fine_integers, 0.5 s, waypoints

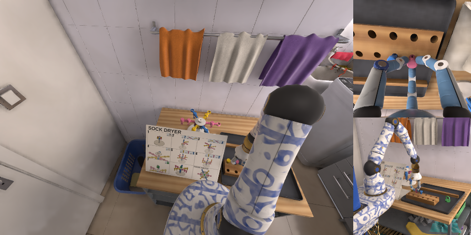R 385 -131 71, 0 0 -100, 46 89 0, 19, tips 0 -17 146, 15 9 146, -15 9 146. Base. Camera 18 164 797, 66 11 -74, 17 -99 0
38473,-13056,7096,-7392,-30526,-22,1887,0,-1726,14601,1520,855,14592,-1516,896,14612,0,0,0

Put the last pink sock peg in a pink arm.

38421,-13044,12608,-7583,-30564,-69,392,0,-774,14221,423,226,14063,-296,192,14000,0,-30,0
